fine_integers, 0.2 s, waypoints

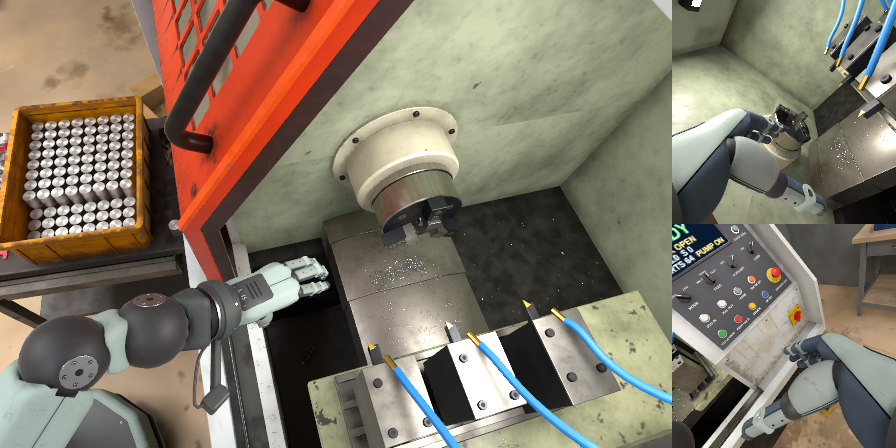R 378 -32 1227, 17 89 -43, 88 -33 -34, 81, tips 13 -10 103, 18 89 104, 3 90 105, -11 90 102. L 444 545 1120, 14 33 -93, -46 -81 -36, 81, tips 13 11 103, 18 -85 105, 3 -90 105, -11 -90 102. Camera 546 392 1689, -17 44 -88, 87 49 8
37791,-3198,122693,-18636,-10155,-8573,8060,1251,-1033,10330,1776,8897,10428,330,8961,10529,-1056,8988,10218,44353,54530,112009,-26851,6979,-771,8060,1296,1059,10318,1761,-8547,10539,340,-8954,10546,-1075,-8975,10221

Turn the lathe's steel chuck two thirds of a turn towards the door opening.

done
